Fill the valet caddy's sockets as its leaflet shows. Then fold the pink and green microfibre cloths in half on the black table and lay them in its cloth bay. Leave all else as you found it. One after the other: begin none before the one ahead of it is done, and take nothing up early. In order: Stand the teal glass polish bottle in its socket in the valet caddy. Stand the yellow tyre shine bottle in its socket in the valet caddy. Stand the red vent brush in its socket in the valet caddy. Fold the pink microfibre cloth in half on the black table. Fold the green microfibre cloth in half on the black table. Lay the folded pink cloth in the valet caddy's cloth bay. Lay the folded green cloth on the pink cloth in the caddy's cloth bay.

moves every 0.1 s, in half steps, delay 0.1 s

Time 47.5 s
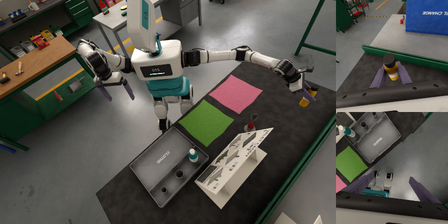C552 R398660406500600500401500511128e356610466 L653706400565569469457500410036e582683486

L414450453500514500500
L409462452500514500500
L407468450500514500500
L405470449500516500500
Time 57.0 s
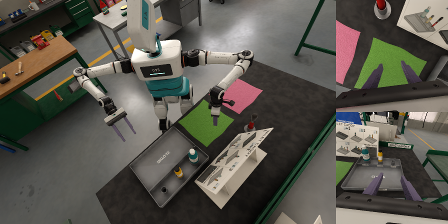C552 R398707369549552430418500442065e315657469 L530742406500600498473498404066e580673465

R502500500 B500500541
R502500500 B500500549
R502500500 B500500556
B500500562
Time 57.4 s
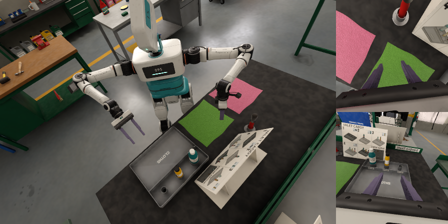C552 R414707364557552436425500433065e319657455 L541742416500600498484498401066e583673479

B500500567
L500500502 B500500572
B500500575
R502500502 B500500578
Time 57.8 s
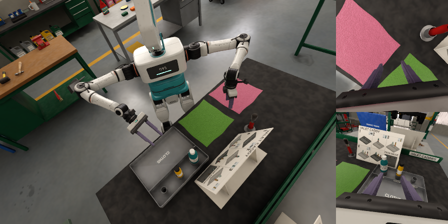C552 R443707361569552449441500420065e332657430 L557742437501600498504498400066e585673508

B500500579
B500500579
B500500577
B500500575
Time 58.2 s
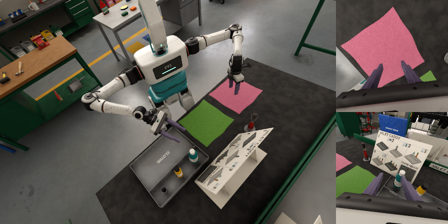C552 R483707365580552470465500406065e360657399 L571742470501600498531498405066e578673550

B500500572
B500500567
B500500561
R498498498 B500500555
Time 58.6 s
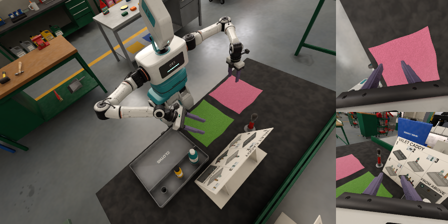C552 R509707375584552486484500401065e379657386 L576742495501600498549498413066e569673571

B500500548
R498500498 B500500540
L502500498 B500500532
B500500523
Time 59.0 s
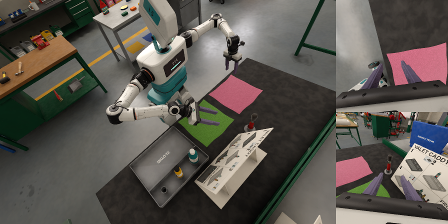C552 R528706386585552499499500400065e397657378 L576742515502600499562498421066e557673589

B500500513
R498500498 L500500498
hold
hold
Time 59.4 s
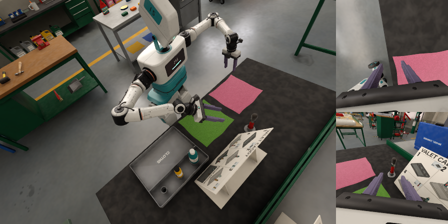C552 R533706390585552503503500400065e403657376 L575742520502600499566498424066e554673593

hold
R525512501
R553526500
R579538497
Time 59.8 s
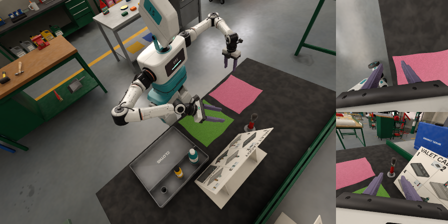C552 R537708390585552503503500400065e409657374 L575742520502600499565498424066e554673593

R593542499
R598546500
R598548500
R594546501
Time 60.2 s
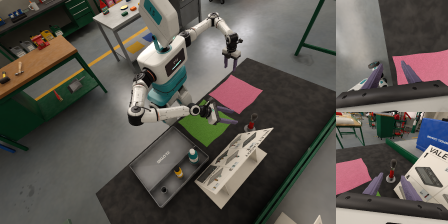C552 R554717389585553503504500400065e426659374 L575742520502600499565498424066e554673593

R587546500
R579548497
R569550499
R559556499
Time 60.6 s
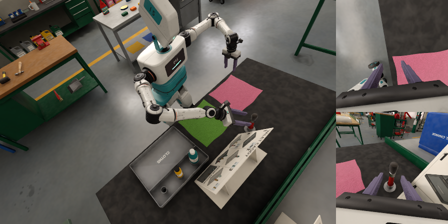C552 R576729390585552503504500400065e451667379 L575742520502600499565498424066e554673593

R551558499
R538548499
R528534497
R514518497
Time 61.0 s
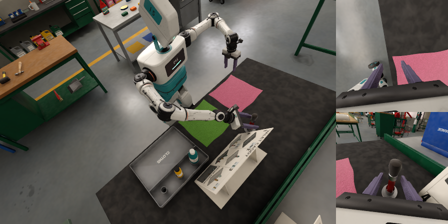C552 R585739390585552503504500400065e460672384 L575742520502600499565498424066e554673593

hold
R500500498
hold
hold
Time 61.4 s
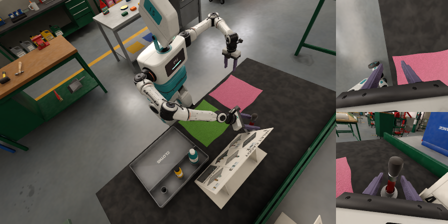C552 R587742390585552503503500400065e462674385 L575742520502600499565498424066e554673593

R502500500500500500491
hold
hold
R498500498500500500491
hold
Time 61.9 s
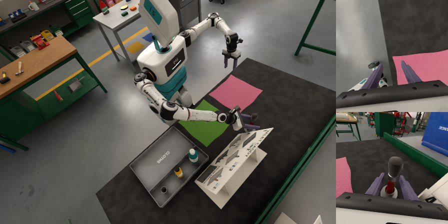C552 R587742390585552503503500400056e462674385 L575742520502600499565498424066e554673593

R500500500500500500491
hold
R500500500500500500491
R500500500
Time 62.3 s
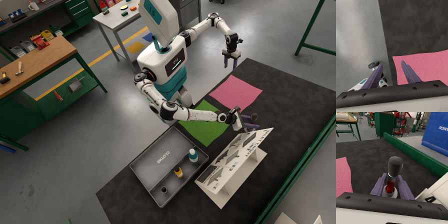C552 R587742390585552503503500400032e462674385 L575742520502600499565498424066e554673593

R500500500500500500491
hold
R500500500500500500491
hold
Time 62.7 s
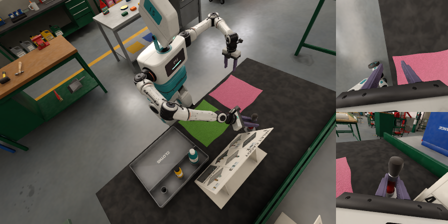C552 R587742390585552503503500400024e462674385 L575742520502600499565498424066e554673593

hold
R500486500
R500460500
R497432496500502500500
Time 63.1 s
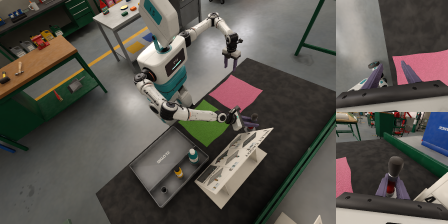C552 R587740389585552503503500400024e462670385 L575742520502600499565498424066e554673593

R491408496500504500500e491408508
R476406480500508500500e471418497
R456416462500516502500
R440436442500524502500
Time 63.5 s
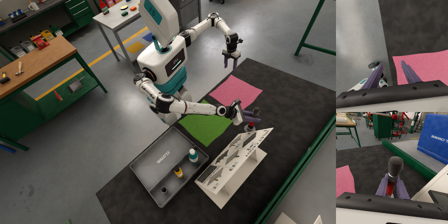C552 R583721386585552498498500400024e455655383 L575742520502600499565498424066e554673593

R428452430500530500500
R423466425500532498500
R420474424500532498500
R418480422500532500500
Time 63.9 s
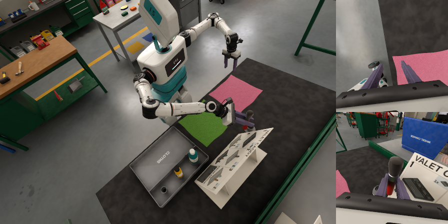C552 R569711373583552481478500402024e441655378 L575742520502600499565498424066e554673593

R416484422500532500500
R414486425500532500500e437498492
R414486425500530502500
R412486425500530502500
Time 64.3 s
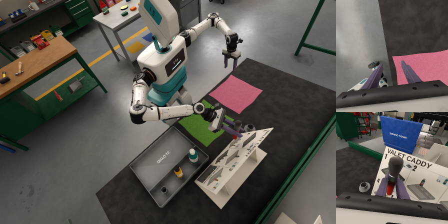C552 R548706354575552459452500412024e422656374 L575742520502600499565498424066e554673593

R411490427500530500500
R411490429500528500500
R409492430500528502500
R409496430500526502500e444506507
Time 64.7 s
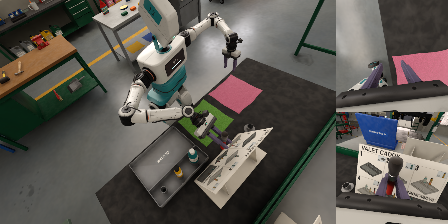C552 R528704338565552444434500425024e408659374 L575742520502600499565498424066e554673593

R408496432500524500500e443510509
R406498434500524500500e445514510
R406502436498522500500
R407504438498520500500
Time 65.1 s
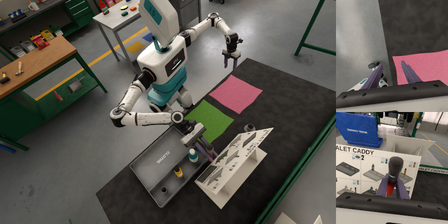C552 R507703323553552433422501438024e395662377 L575742520502600499565498424066e554674593

R405508441500518500500
R404510443500516500500
R402514447500514500500
R403520451500510500500
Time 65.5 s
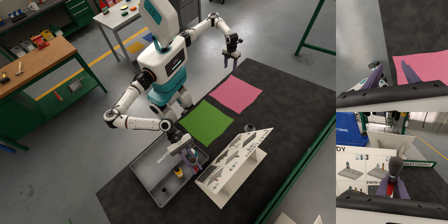C552 R485705310544552427414500449024e382669381 L575742520502600499565498424066e554674593

R404526455500506500500
R405532459
R405536463
R409540470500496500500
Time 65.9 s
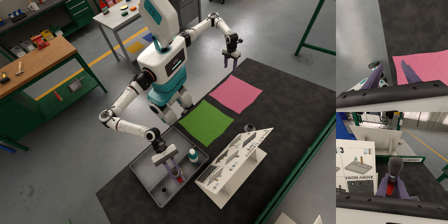C552 R464712300541552425412501452024e369677390 L575742520502600499565498424066e554674593

R417544479500490500500e457536543
R430542487498488500500e465532539
R449534491498490500500
R469524496500494502500
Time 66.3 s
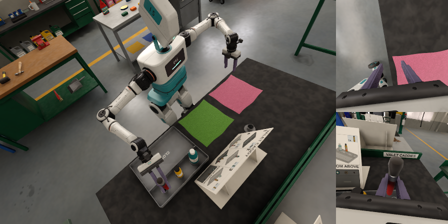C552 R446721296547552428416500446024e361683398 L575742520502600499565498424066e554673593

R485510499
hold
hold
R502498502500498500500
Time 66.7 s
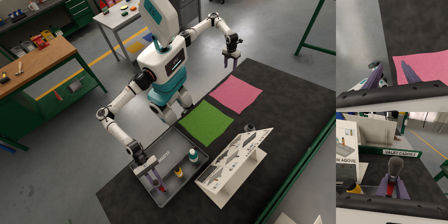C552 R443723296547552429417500444024e361684399 L575742520502600499565498424066e554673593

hold
hold
R496520501
R492540501e498490500
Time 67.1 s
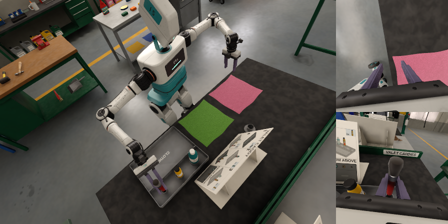C552 R444723296548552430417500444024e361683399 L575742520502600499565498424066e554673593

R492548501e501484496
R496546503e506486491
R500546502e505490493
R500544502e510492488
